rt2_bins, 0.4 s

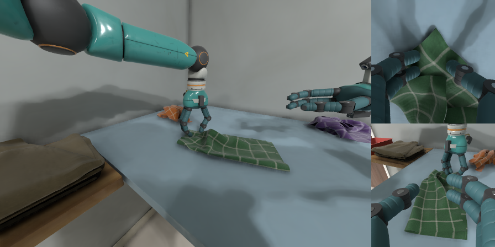R 528 -205 105, 0 99 -17, 100 0 -1, 35, tips 0 -27 145, 12 25 147, -12 25 147. L 607 53 -22, -1 -1 -100, 55 -83 0, 33, tips 0 26 145, 12 -25 146, -12 -25 146. Base. Head 10 22. Camera 193 16 173, 91 16 -38, 17 -98 0

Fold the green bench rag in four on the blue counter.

0 128 128 128 128 128 128 183 128 128 128 128 128 128 128 128 128 128 128 124 128 128 128 186 128 128 128 128 128 128 128 128 128 128 128 128 128 128
